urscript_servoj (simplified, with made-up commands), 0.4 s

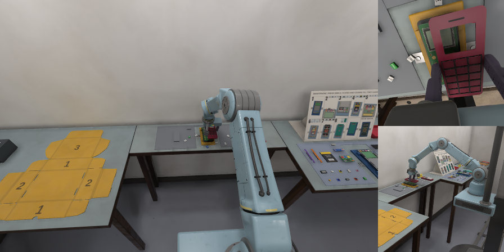R joints 1 57 8 76 -23 45 1, 711 40 862, 16 -1 -99, 0 -100 0, 57. Torso joints 543. Camera 23 180 1536, 73 -4 -68, -5 -100 0
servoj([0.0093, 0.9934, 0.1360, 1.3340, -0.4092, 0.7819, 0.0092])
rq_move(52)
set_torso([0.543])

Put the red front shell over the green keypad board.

servoj([-0.0317, 1.0113, 0.1264, 1.3184, -0.4068, 0.7792, 0.0436])
rq_move(68)
